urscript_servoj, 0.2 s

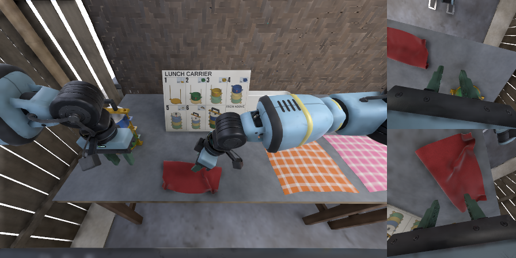R joints 125 28 -109 116 81 -52 21, 444 -16 882, 13 35 -93, -94 34 0, 56. L joints 141 51 -113 127 -80 78 -109, 404 216 954, 0 -1 -100, 0 100 -1, 36. Torso joints 401. Base. Head 0 46. Camera 196 0 1307, 70 0 -72, 0 -100 0
servoj([2.1803, 0.4831, -1.9064, 2.0192, 1.4220, -0.9070, 0.3603]) # right
rq_move(126) # right
servoj([2.4682, 0.8962, -1.9643, 2.2099, -1.3900, 1.3639, -1.8968]) # left
rq_move(172) # left
set_torso([0.401])
set_base([0.000, 0.000, 0.0000])
set_head([0.0010, 0.7987])

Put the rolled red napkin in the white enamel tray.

servoj([2.1443, 0.4568, -1.9024, 1.9504, 1.4842, -0.8877, 0.1591]) # right
rq_move(119) # right
